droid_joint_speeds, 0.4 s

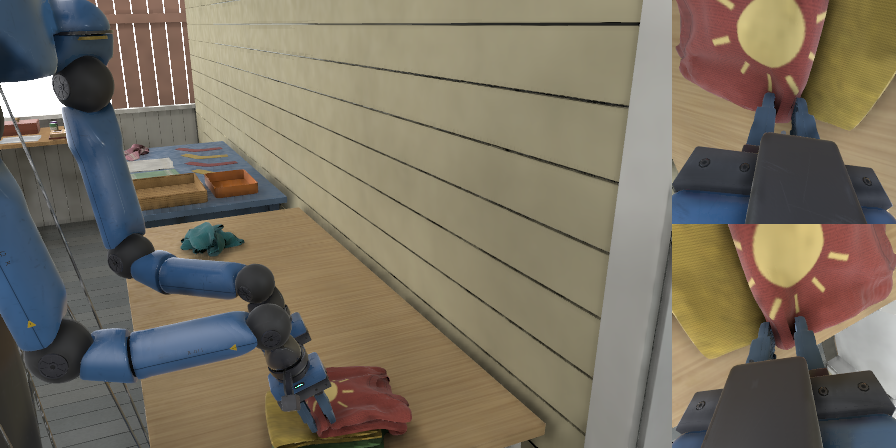R joints -12 5 90 5 -74 -90, 538 -100 70, 35 15 -93, 91 18 37, 25. L joints -28 4 92 -11 -77 -49, 502 40 70, 38 1 -93, -90 -21 -37, 22. Torso joints 777. Base. Camera 579 -1005 753, 0 95 -33, 100 -1 -3

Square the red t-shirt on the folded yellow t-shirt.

[0.00, 0.00, 0.00, 0.00, 0.00, 0.00, 0.79, 0.01, 0.00, 0.00, 0.00, 0.00, -0.01, 0.83, 0.000, 0.000, 0.000, 0.000]
